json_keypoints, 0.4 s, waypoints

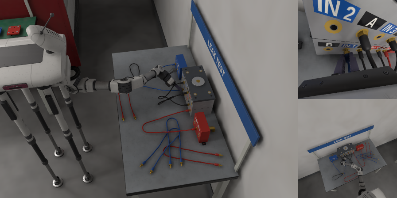R 995 8 50, 68 -41 -60, -1 -83 56, 14. Base. Camera 556 -1363 1621, 9 64 -76, 99 -16 -2
{"arm": {"points": [912.8, 57.9, 122.2, 994.7, 22.5, 40.1, 994.4, -5.8, 59.1]}, "base": [0.0, 0.0, 0.000]}

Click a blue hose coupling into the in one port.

{"arm": {"points": [929.6, 55.7, 120.2, 1013.2, 15.5, 43.3, 1013.0, -1.1, 54.4]}, "base": [-0.3, 0.0, 0.000]}
